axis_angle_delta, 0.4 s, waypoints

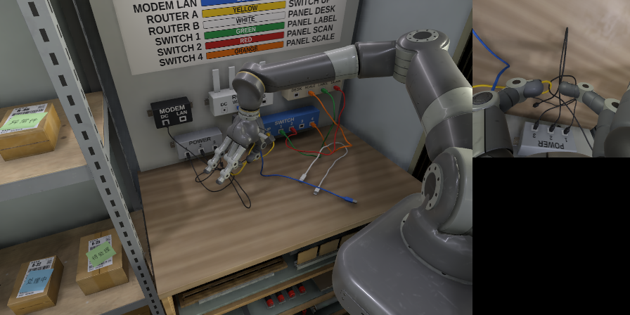R 622 11 135, 5 8 -100, -11 99 7, 22, tips 0 -24 158, 30 124 158, 0 21 160, -30 125 157. Base. Camera 2 438 711, 68 -44 -59, -56 -82 -4

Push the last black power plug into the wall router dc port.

position: 2.4 3.2 -3.9; rotation: -0.07 0.11 -0.99 7.4; gripper: 2.2; thumb: 0.0 0.0 -0.1; index: 0.0 0.1 -0.1; middle: 0.0 0.0 0.0; ring: 0.0 0.0 0.0
base: 0.0 0.0 0.0
